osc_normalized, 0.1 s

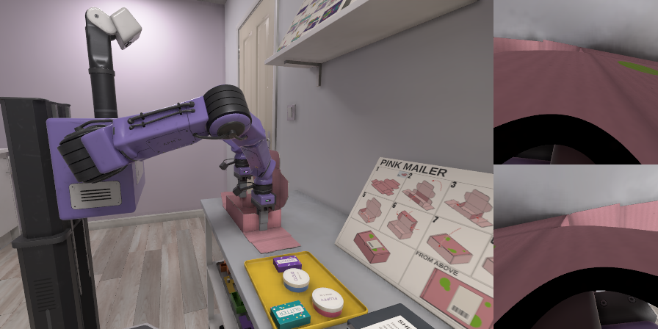R 513 -96 15, 1 0 -100, 0 -100 0, 7. L 511 125 68, 1 0 -100, 0 -100 0, 6. Base. Camera 212 -817 362, 32 93 -16, 95 -32 0

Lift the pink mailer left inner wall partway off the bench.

[0.000, 0.000, 0.000, 0.000, 0.000, 0.000, 1.00, 0.000, 0.000, 0.031, -0.002, -0.006, 0.000, 0.02, 0.000, 0.000, 0.000]
